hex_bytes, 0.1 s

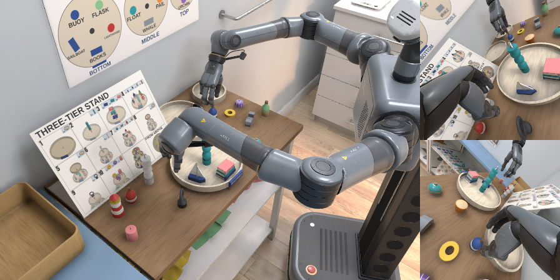R 11 878 1189, 0 100 0, -46 0 -89, 43, tips 17 17 124, 26 77 124, 6 77 124, -13 40 67. L -108 831 809, -7 100 0, 26 2 -97, 42, tips 16 -17 124, 26 -76 124, 6 -76 125, -13 -40 66. Base. Camera 970, 0 68 74, 100 0 0

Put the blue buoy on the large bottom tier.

8008008008008008008E380080080080080080080080080080080080074D8098117FE8386988F5800800800800800800800800800800800800800800800
